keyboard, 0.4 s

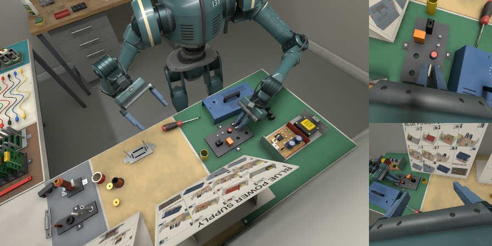R -155 490 337, 61 64 -47, -60 -1 -80, 110. L 181 701 407, -49 83 -28, -50 0 87, 14. Base. Camera 747, -8 85 52, 100 9 0

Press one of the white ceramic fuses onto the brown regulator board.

L> a1 f10
